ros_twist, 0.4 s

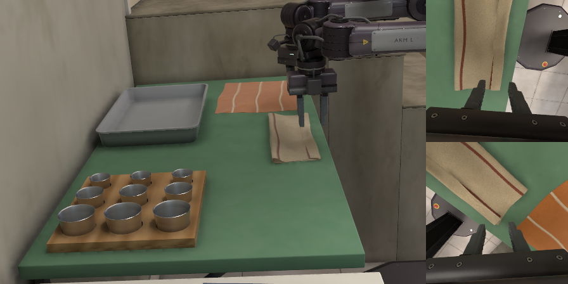R 364 -152 83, -1 1 -100, 70 -71 -1, 40. L 354 121 83, 0 0 -100, -100 -5 0, 40. Base. Camera 485 1456 556, 8 -93 -36, -100 -5 -8

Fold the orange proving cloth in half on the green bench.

right_twist: {linear: {x: 0.009, y: -0.017, z: 0.000}, angular: {x: -0.01, y: 0.00, z: -0.69}}
right_gripper: {position: 0.040}
left_twist: {linear: {x: -0.007, y: -0.011, z: 0.000}, angular: {x: 0.00, y: 0.00, z: 0.04}}
left_gripper: {position: 0.040}
cmd_vel: {linear: {x: 0.000, y: 0.000}, angular: {z: 0.000}}
